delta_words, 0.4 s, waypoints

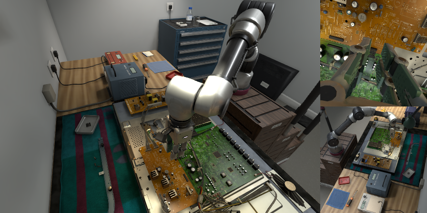R 68 488 346, 0 100 0, -40 0 92, 20. Camera 1430, 2 64 77, 100 -3 0

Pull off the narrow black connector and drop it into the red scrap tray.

R left 1 down 44 away 1
